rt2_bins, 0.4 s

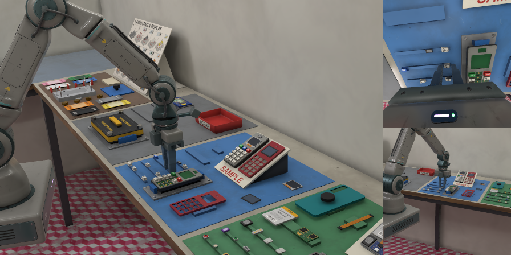R 520 -14 25, 0 0 -100, 30 -96 0, 21. Base. Camera 404 -1283 631, 13 92 -36, 98 -17 -7

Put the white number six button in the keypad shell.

0 128 128 127 128 128 128 229 128 128 128
